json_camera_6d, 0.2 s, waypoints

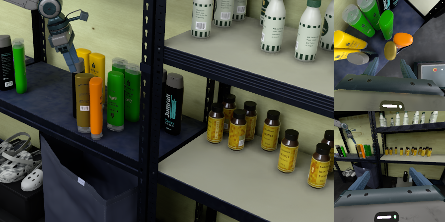R -170 311 998, 40 -33 85, 92 18 -36, 110. L -302 -154 1810, 27 83 49, 2 50 -86, 59. Camera 945, 5 -89 -45
{"right": {"position": [-0.170, 0.311, 0.998], "rotation": [0.034, -0.926, -0.376, 0.915, 0.180, -0.360], "gripper": 0.110}, "left": {"position": [-0.302, -0.154, 1.810], "rotation": [0.964, -0.238, -0.121, 0.016, 0.503, -0.864], "gripper": 0.059}}

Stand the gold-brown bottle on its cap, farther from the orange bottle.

{"right": {"position": [-0.170, 0.311, 0.998], "rotation": [0.033, -0.926, -0.377, 0.915, 0.179, -0.361], "gripper": 0.110}, "left": {"position": [-0.298, -0.154, 1.807], "rotation": [0.960, -0.268, -0.084, 0.051, 0.460, -0.886], "gripper": 0.059}}
